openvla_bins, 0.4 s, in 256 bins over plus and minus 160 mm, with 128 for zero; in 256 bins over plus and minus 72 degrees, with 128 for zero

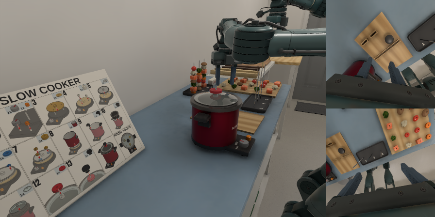R 507 -299 954, 4 92 38, 70 -30 64, 110. L 252 -108 837, 4 93 37, 100 -4 -1, 47. Base. Camera 399, -4 -92 -38

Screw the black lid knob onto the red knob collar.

128 128 128 128 128 128 255 147 163 182 128 117 124 108 128 128 128
